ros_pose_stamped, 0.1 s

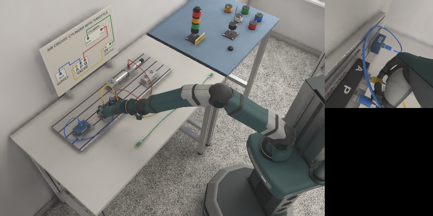R 749 -443 938, 32 -87 -38, 94 33 4, 1, tips 16 35 106, 18 57 109, 6 45 63. Base. Camera 748 517 2095, -18 -59 -79, -96 29 0
pose: {position: {x: 0.7494, y: -0.4430, z: 0.9379}, orientation: {x: 0.488, y: 0.673, z: -0.308, w: 0.462}}
gripper: {position: 0.0005}
thumb: {thumb_x: 0.0158, thumb_y: 0.0353, thumb_z: 0.1061}
index: {index_x: 0.0185, index_y: 0.0571, index_z: 0.1087}
middle: {middle_x: 0.0065, middle_y: 0.0445, middle_z: 0.0630}
base: {forward: 0.0000, left: 0.0000, turn_left: 0.000}

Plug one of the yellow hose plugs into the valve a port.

pose: {position: {x: 0.7485, y: -0.4426, z: 0.9293}, orientation: {x: 0.494, y: 0.670, z: -0.302, w: 0.465}}
gripper: {position: 0.0000}
thumb: {thumb_x: 0.0203, thumb_y: 0.0577, thumb_z: 0.0912}
index: {index_x: 0.0234, index_y: 0.0348, index_z: 0.0916}
middle: {middle_x: 0.0065, middle_y: 0.0446, middle_z: 0.0629}
base: {forward: -0.0001, left: 0.0000, turn_left: 0.000}
